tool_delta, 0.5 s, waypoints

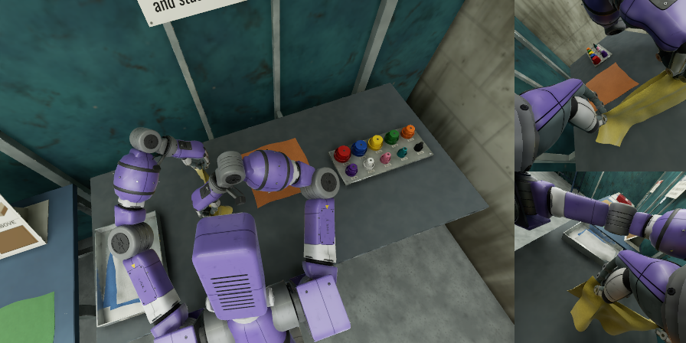R -208 821 297, 2 100 0, -95 1 -30, 0, tips 18 47 121, 23 60 125, 5 52 125, -10 43 55. L -260 816 460, 1 100 0, -95 1 -30, 0, tips 19 -45 121, 23 -59 124, 3 -46 123, -10 -43 56. Base. Camera 989, -7 88 47, 100 8 0

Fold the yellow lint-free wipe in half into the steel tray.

R500500500500500500500t499513494i499491497m500491495r500499501 L499500501t499487494i499506498m502507496r500501500 B500500500
